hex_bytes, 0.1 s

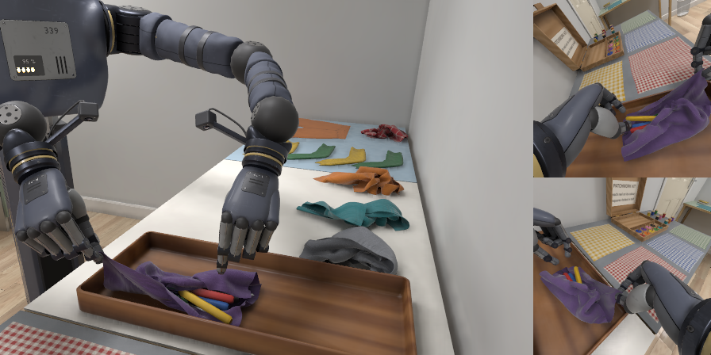R -232 302 487, 46 88 10, 24 -2 -97, 0, tips 15 41 123, 17 53 124, 7 45 63, -10 42 56, -22 42 51. L -49 304 489, -24 97 -3, 6 4 100, 8, tips 15 -30 125, 15 -63 125, 6 -44 74, -10 -40 66, -21 -39 59. Base. Camera 401, 1 34 94, 100 -4 0

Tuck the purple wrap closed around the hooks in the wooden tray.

80B7F57F1800800800FFF8008008008008008008008008008008008008008008008767CE840808816859EC5800800800800800800800800800800800800800800800800800800
